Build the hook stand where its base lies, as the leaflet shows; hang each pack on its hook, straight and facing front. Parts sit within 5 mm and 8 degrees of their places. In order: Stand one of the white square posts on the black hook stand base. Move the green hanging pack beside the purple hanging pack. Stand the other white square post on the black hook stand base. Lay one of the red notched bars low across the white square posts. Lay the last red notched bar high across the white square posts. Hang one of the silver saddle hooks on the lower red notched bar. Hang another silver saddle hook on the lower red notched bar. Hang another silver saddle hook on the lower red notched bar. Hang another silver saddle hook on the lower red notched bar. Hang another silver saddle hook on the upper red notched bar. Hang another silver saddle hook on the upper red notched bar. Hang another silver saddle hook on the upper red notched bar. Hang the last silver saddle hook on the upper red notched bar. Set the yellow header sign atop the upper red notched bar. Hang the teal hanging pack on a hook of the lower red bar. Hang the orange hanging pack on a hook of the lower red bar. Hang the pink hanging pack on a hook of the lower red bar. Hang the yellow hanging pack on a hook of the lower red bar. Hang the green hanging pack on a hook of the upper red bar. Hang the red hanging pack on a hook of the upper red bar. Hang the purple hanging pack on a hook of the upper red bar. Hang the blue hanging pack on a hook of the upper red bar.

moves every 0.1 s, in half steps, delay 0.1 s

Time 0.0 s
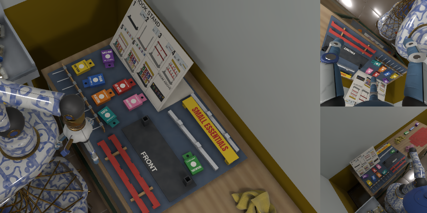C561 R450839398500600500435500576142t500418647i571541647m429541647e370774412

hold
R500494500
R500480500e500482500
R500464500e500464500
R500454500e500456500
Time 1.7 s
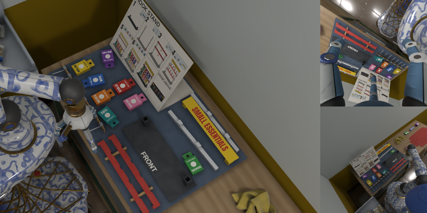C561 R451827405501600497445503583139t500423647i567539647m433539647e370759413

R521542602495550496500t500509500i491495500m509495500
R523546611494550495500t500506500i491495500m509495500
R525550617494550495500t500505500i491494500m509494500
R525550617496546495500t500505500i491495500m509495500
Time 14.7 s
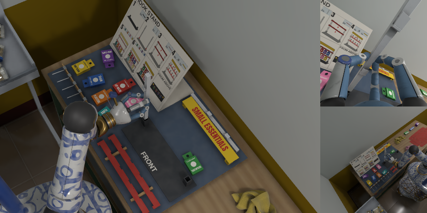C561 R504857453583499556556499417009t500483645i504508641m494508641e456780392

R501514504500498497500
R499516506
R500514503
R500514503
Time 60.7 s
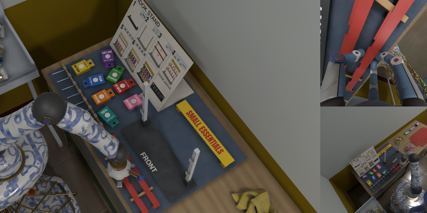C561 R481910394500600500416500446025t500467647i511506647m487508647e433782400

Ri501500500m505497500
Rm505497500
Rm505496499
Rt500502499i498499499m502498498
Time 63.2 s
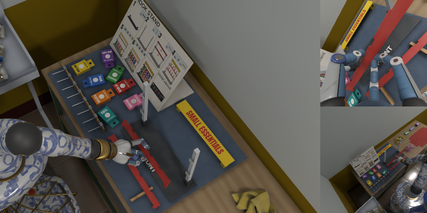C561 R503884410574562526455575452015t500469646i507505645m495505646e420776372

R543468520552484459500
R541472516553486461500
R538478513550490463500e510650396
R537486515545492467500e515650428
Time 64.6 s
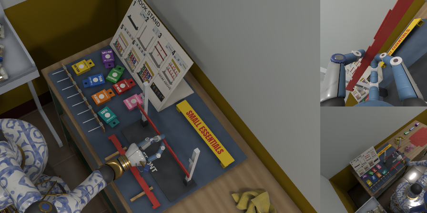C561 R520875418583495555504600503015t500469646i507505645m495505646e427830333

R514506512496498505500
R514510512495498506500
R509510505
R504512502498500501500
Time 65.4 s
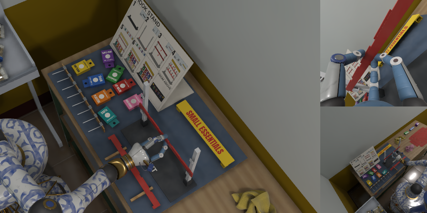C561 R522880420583500556500600500015t500469646i507505645m495505646e429831336

R499522498
R499514498
hold
hold
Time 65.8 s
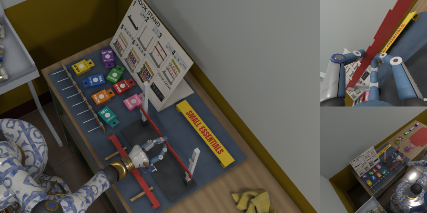C561 R522884420583500556500600500015t500469646i507505645m495504646e430834336

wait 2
Rt500504499i497498498m504496497
Rt500501500i499500500m501500500
Rt500499500i501501500m499501500
Rt500499500i502501500m498501500
Rt500498500
Rt500497500i502501500m497501500
Rt500491500i512507501m488506500
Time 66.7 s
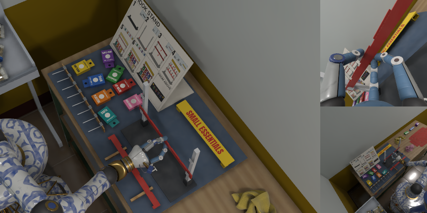C561 R522884420583500556500600500020t500466647i509506645m493506646e430834336

Rt500488499i520512501m479511500
Rt500491499i519511501m478511500
Rt500497500
Rt500502500
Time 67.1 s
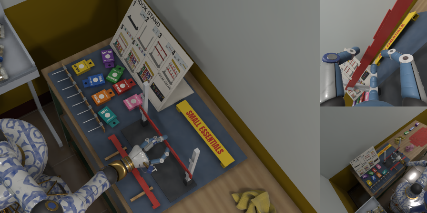C561 R522884420583500556500600500055t500455646i527516646m474515646e430834336

Rt500504500i503501500
Rt500505500
Rt500505500
Rt500505500
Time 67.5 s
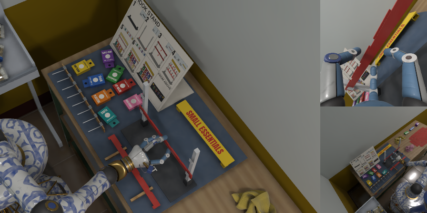C561 R522884420583500556500600500059t500459646i531518646m469518646e430834336

Rt500504500
hold
hold
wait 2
R484500489
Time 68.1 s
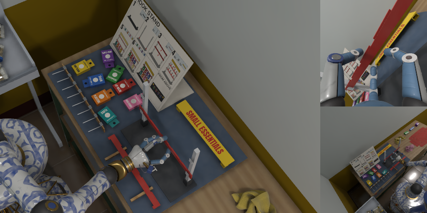C561 R522884420583500556500600500056t500464646i531518646m469518646e430834336

R468498479
R463498475496500505500
R467502480491502512500
R473506485482502522500
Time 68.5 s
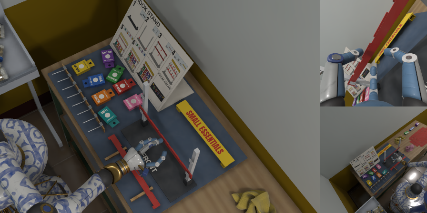C561 R517884417583502556498600499056t500464646i531518646m469518646e426832332

R476510486473504531500
R476516488468506537500e503372556
R475520491466508541500e507364581
R474520490463508544500e506366602
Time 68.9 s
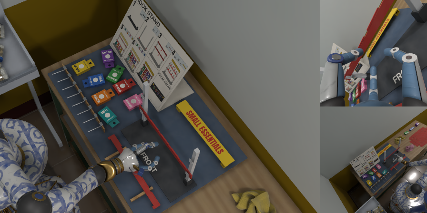C561 R511887413582528551478596482056t500464646i531518646m469518646e424812338

R475520487462510545500
R473520485463510547500
R472520484465508550500
R471518482467508551500
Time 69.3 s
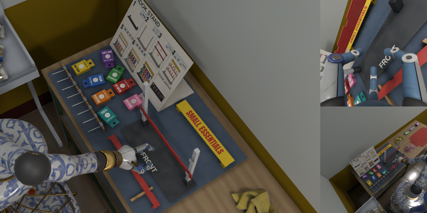C561 R505893410569564534448577462056t500464646i531518646m469518646e425787360

R471516482469506552500
R472512481474502551500
R474510480477500551500e511492593
R475510481478498550500
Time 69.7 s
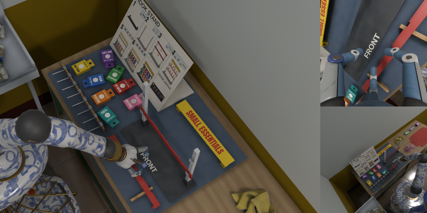C561 R498897406542589516424544452056t500464646i531518646m469518646e425776385

R478508482480498549500
R483506485482496542500
R490506487484496535500
R495506494489498521500
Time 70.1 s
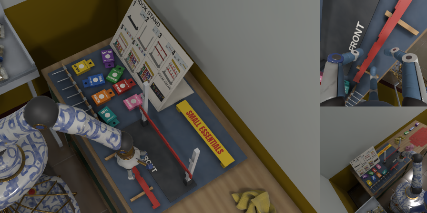C561 R492899402510599504416510447056t500464646i531518646m469518646e429779395

hold
hold
hold
hold
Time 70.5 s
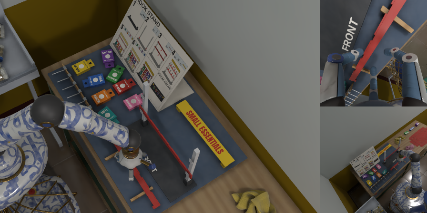C561 R491900401500600499416500446056t500464646i531518646m469518646e432781398

hold
R499514498
R500530497
R500536497
R500532500
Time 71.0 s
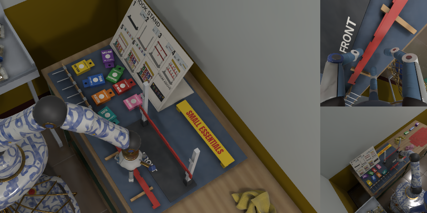C561 R492904400500600499416500446056t500464646i531518646m469518646e434783398

R499528498
R500524500
R500514500
hold
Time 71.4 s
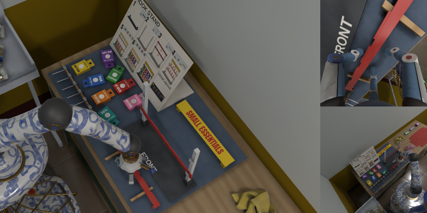C561 R492910400500600499416500446056t500464646i531518646m469518646e437786398

hold
Rt500502500i498499500m502499500
Rt500504500i496498500m504498500
hold
Rt500504500i496498500m504498500
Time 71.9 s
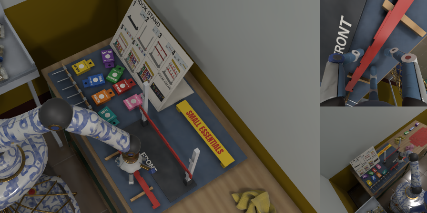C561 R491910400500600499416500446051t500467646i529517646m471517646e437787398

Rt500504500i496498500m504498500
Rt500504500
Rt500499500i496498500m503498500
Ri496498500m503498500
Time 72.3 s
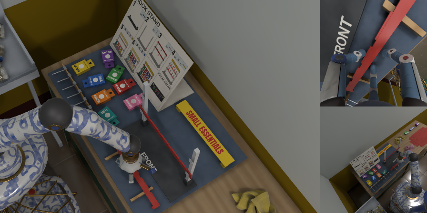C561 R492910400500600499416500446043t500470646i525515646m475514646e437787398

Rm503498500
Ri496498500m503498500
Ri497498500m503498500
Ri497498500m503498500
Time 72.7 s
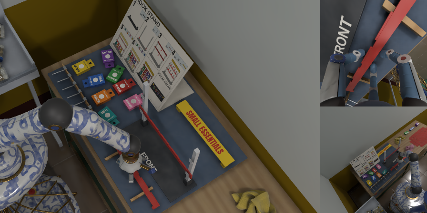C561 R491910400500600499416500446039t500468646i521512646m478512646e437787398

Ri496498500m503498500
Ri496498500m504498500
Ri496498500
Ri496498500m504498500
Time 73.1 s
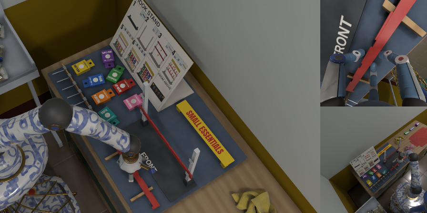C561 R491910400500600499416500446033t500468646i517510646m482510646e437787398

Ri496498500m504498500
Ri496497500
Ri496497500m504498500
Ri496497500m504498500
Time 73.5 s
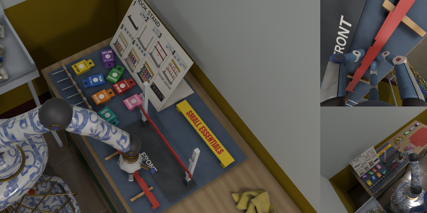C561 R491910400500600499416500446027t500468646i513508647m486509646e437787398

R500500500i496497500m504498500
Ri496497500m504497500
Ri499499500m504497500
Rm504497500
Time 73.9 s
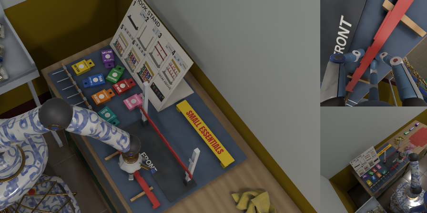C561 R491910400500600499416500446021t500467646i509506647m490506647e437787398

Rm505497500
hold
Rt500502500i497498499m502498499
Rt500505499i493496497m505496496
